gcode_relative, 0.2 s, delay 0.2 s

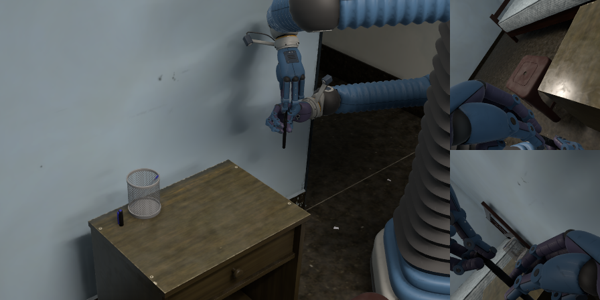R 589 -10 584, 9 100 1, 100 -9 0, 6, tips 15 32 144, 23 53 143, 6 53 142, -10 36 58. L 594 -11 651, -3 3 -100, 32 -95 -4, 1, tips 16 -36 144, 23 -53 143, 6 -52 142, -8 -32 71. Camera 627 1658 1560, 6 -84 -54, -100 -9 2

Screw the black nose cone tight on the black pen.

T1 G91 G1 X0.0 Y0.1 Z0.0 A0.0 B0.0 C0.0 S0.0
T2 G91 G1 X0.0 Y0.1 Z0.0 A0.0 B0.0 C0.0 S7.8
T2 M100 (thumb) -0.4 1.5 0.0
